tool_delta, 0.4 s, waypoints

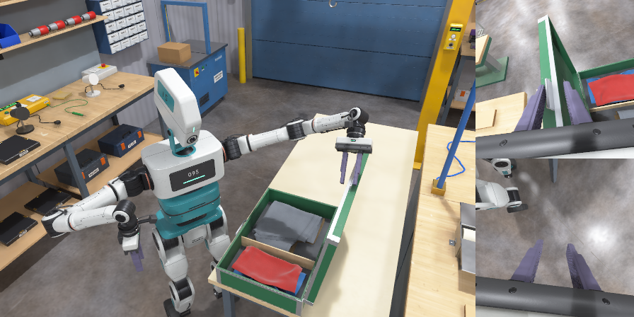R -409 1052 862, 0 100 0, 17 0 -99, 45. L 377 827 1024, -24 66 -72, -88 18 45, 35. Base. Camera 1319, -2 57 82, 100 4 0

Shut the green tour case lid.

R500500500 L502511498499500500499 B500500500
